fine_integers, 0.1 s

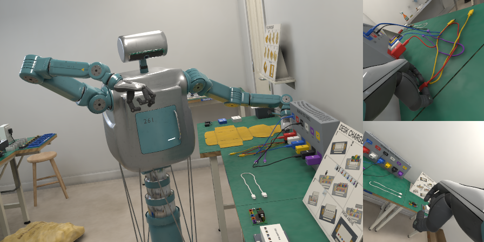R 424 -150 1171, 18 19 -97, 68 68 26, 18, tips 17 24 106, 17 70 108, 7 44 74. L 177 662 801, -2 -3 -100, -82 57 0, 9, tips 18 -30 106, 18 -64 108, 6 -43 74. Base. Camera 1900 -671 1424, -90 40 -20, 43 89 -15
42418,-15013,117138,11543,27892,3721,1779,1672,2388,10590,1691,6965,10760,656,4369,7388,17706,66247,80058,14376,-27568,257,903,1755,-2993,10624,1771,-6444,10792,626,-4348,7394,0,0,0

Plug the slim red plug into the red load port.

42417,-15016,117133,11543,27893,3722,1829,1648,2372,10617,1671,6968,10760,658,4370,7399,17752,66203,79774,14387,-27565,241,946,1749,-3033,10626,1768,-6441,10794,623,-4352,7329,-2,2,2
